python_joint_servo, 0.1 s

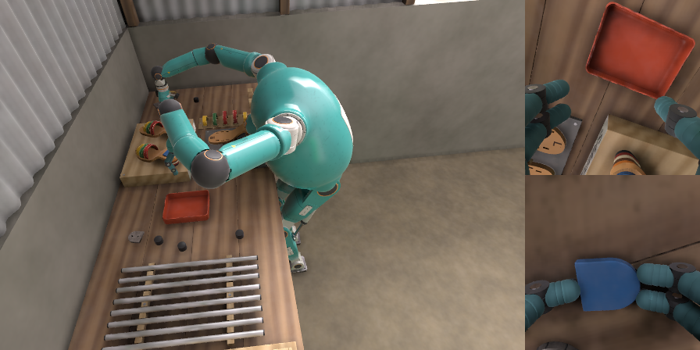R joints 90 72 -79 58 -82 74 113, 592 -479 0, 0 -2 -100, 30 95 -2, 43, tips 0 -34 130, 12 26 130, -12 26 131. L joints 122 79 -79 123 -70 89 89, 406 195 200, -1 0 -100, 95 32 -1, 73, tips 0 46 145, 12 -44 146, -12 -44 147. Torso joints 405. Base. Camera 189 1024 956, -4 -71 -71, -99 10 -4
right.servo_j([1.569, 1.256, -1.375, 1.004, -1.429, 1.300, 1.967])
right.gripper.move(0.043)
right.move_thumb(0.000, -0.034, 0.130)
right.move_index(0.012, 0.026, 0.130)
right.move_middle(-0.012, 0.026, 0.131)
left.servo_j([2.125, 1.387, -1.378, 2.153, -1.221, 1.553, 1.558])
left.gripper.move(0.073)
left.move_thumb(0.000, 0.046, 0.145)
left.move_index(0.012, -0.044, 0.146)
left.move_middle(-0.012, -0.044, 0.147)
torso.move(0.405)
base.move(0.000, 0.000, 0.000)

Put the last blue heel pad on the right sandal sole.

right.servo_j([1.572, 1.262, -1.375, 1.011, -1.431, 1.304, 1.969])
right.gripper.move(0.026)
right.move_thumb(0.000, -0.025, 0.128)
right.move_index(0.012, 0.022, 0.128)
right.move_middle(-0.012, 0.022, 0.129)
left.move_thumb(0.000, 0.046, 0.146)
